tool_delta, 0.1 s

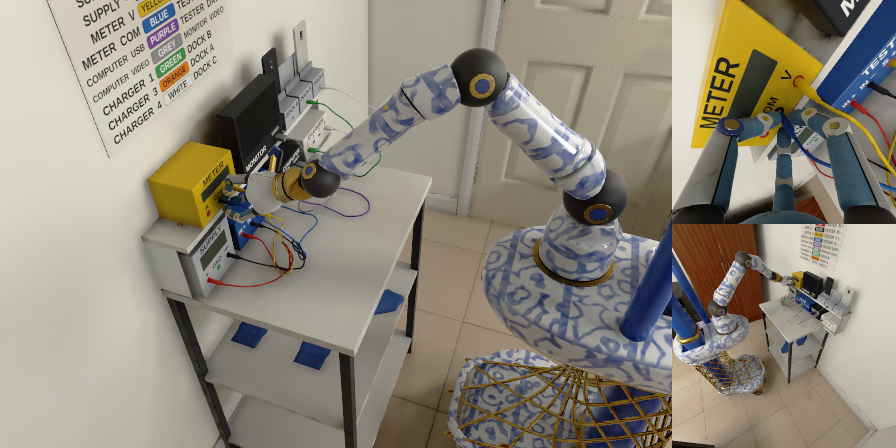R -259 736 895, -81 47 34, 44 88 -17, 13, tips 0 -12 145, 13 8 147, -13 8 147. Base. Camera 1749, -3 67 74, 100 4 0

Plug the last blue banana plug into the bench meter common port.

R502504502512500500502t500499501i500500500m500500500
